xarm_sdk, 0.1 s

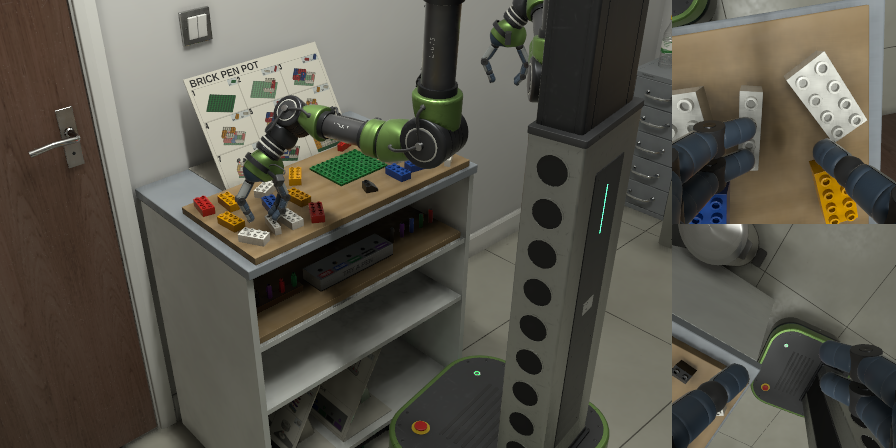R 286 -395 204, 0 0 -100, -87 -50 0, 46, tips 0 -32 145, 12 31 147, -12 31 147. L 458 338 65, 4 11 -99, 39 92 11, 37, tips 0 28 146, 12 -27 147, -12 -26 146. Base. Camera -683 1331 930, 58 -63 -51, -75 -66 -3
right.set_servo_cartesian([286.5, -395.0, 204.5, 179.8, 0.2, -60.0])
right.set_gripper_position(310)
right.move_thumb(0.0, -32.1, 145.3)
right.move_index(11.5, 31.0, 146.6)
right.move_middle(-11.5, 31.0, 146.5)
left.set_servo_cartesian([457.7, 338.0, 64.9, 173.5, -0.1, 157.2])
left.set_gripper_position(251)
left.move_thumb(0.0, 27.9, 145.6)
left.move_index(11.5, -26.6, 146.6)
left.move_middle(-11.5, -26.3, 146.3)
base.move(0.0, 0.0, 0.0)

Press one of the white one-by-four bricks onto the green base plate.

right.set_servo_cartesian([286.4, -395.1, 204.6, 179.8, 0.2, -59.9])
right.set_gripper_position(311)
right.move_thumb(0.0, -32.1, 145.4)
right.move_index(11.5, 31.6, 146.5)
right.move_middle(-11.5, 31.6, 146.5)
left.set_servo_cartesian([455.0, 330.4, 73.9, 181.8, 0.0, 157.0])
left.set_gripper_position(252)
left.move_thumb(0.0, 27.7, 145.8)
left.move_index(11.5, -26.9, 146.9)
left.move_middle(-11.5, -26.9, 146.9)
base.move(-0.1, 0.0, 0.0)
